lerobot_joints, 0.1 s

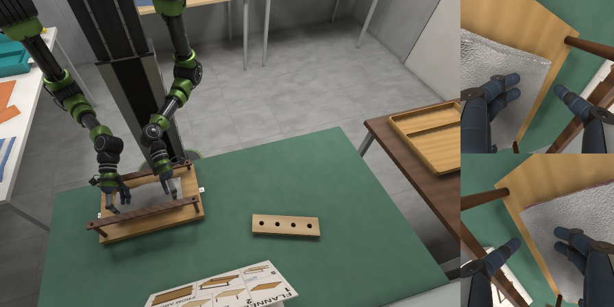R joints -27 -16 106 124 45 74, 485 -117 893, 45 0 -89, -85 31 -43, 46, tips 0 -32 145, 12 31 146, -12 31 147. L joints -34 -13 103 -59 -51 -102, 485 76 893, 46 -1 -89, 85 30 43, 46, tips 0 32 145, 12 -32 147, -12 -31 146. Torso joints 732. Base. Camera 1003 210 1773, -58 12 -80, 26 97 -4
{"right_j1.pos": -27.5, "right_j2.pos": -16.3, "right_j3.pos": 105.7, "right_j4.pos": 124.0, "right_j5.pos": 45.1, "right_j6.pos": 73.8, "right_grip.pos": 36, "right_thumb_x.pos": 0.0, "right_thumb_y.pos": -31.7, "right_thumb_z.pos": 145.3, "right_index_x.pos": 11.5, "right_index_y.pos": 31.0, "right_index_z.pos": 146.4, "right_middle_x.pos": -11.5, "right_middle_y.pos": 31.0, "right_middle_z.pos": 146.6, "left_j1.pos": -34.3, "left_j2.pos": -13.4, "left_j3.pos": 103.2, "left_j4.pos": -58.9, "left_j5.pos": -50.8, "left_j6.pos": -101.8, "left_grip.pos": 37, "left_thumb_x.pos": 0.0, "left_thumb_y.pos": 31.9, "left_thumb_z.pos": 145.3, "left_index_x.pos": 11.5, "left_index_y.pos": -31.9, "left_index_z.pos": 146.7, "left_middle_x.pos": -11.5, "left_middle_y.pos": -30.8, "left_middle_z.pos": 146.4, "t1.pos": 731.8, "forward.pos": 0.0, "left.pos": 0.0, "turn_left.pos": 0.0}

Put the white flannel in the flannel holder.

{"right_j1.pos": -28.8, "right_j2.pos": -18.4, "right_j3.pos": 112.5, "right_j4.pos": 128.3, "right_j5.pos": 49.8, "right_j6.pos": 68.2, "right_grip.pos": 36, "right_thumb_x.pos": 0.0, "right_thumb_y.pos": -32.1, "right_thumb_z.pos": 145.6, "right_index_x.pos": 11.5, "right_index_y.pos": 30.4, "right_index_z.pos": 147.0, "right_middle_x.pos": -11.5, "right_middle_y.pos": 30.9, "right_middle_z.pos": 146.6, "left_j1.pos": -35.9, "left_j2.pos": -15.0, "left_j3.pos": 109.9, "left_j4.pos": -54.6, "left_j5.pos": -56.2, "left_j6.pos": -107.2, "left_grip.pos": 36, "left_thumb_x.pos": 0.0, "left_thumb_y.pos": 31.8, "left_thumb_z.pos": 145.3, "left_index_x.pos": 11.5, "left_index_y.pos": -30.7, "left_index_z.pos": 146.7, "left_middle_x.pos": -11.5, "left_middle_y.pos": -30.6, "left_middle_z.pos": 146.5, "t1.pos": 731.9, "forward.pos": 0.0, "left.pos": 0.0, "turn_left.pos": 0.0}
